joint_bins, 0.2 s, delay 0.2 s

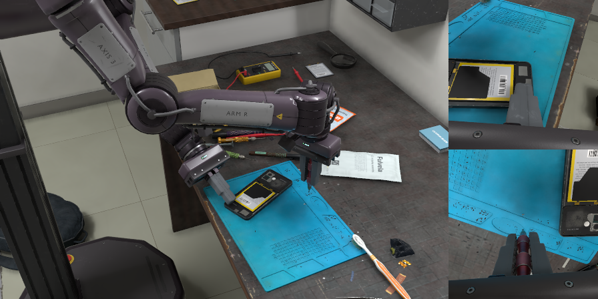R joints 23 15 8 60 -64 -78 20, 523 -326 77, 1 0 -100, -50 87 0, 15. L joints 30 -5 -103 51 12 -4 -136, 352 -267 24, 33 -79 -51, -92 -38 0, 0. Torso joints 864. Camera 67 -1123 863, 24 75 -61, 94 -34 -4

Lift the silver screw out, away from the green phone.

128 128 128 128 128 128 128 1 128 128 128 128 128 128 128 0 128
